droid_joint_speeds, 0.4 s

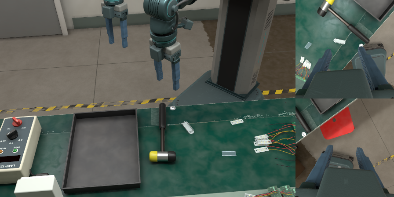R joints -8 111 116 4 -84 1, 693 -63 228, 9 8 -99, 12 -99 -7, 49. L joints 2 136 178 -2 -94 -8, 750 203 227, -6 4 -100, -10 -99 -3, 56. Torso joints 726. Camera 1289 630 789, -53 -51 -68, -66 75 -4

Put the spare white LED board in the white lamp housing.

[-0.06, -0.005, -0.005, 0.29, 0.42, -0.50, 0.57, 0.16, -0.056, -0.059, -0.21, -0.24, -0.64, 0.60, -0.001]
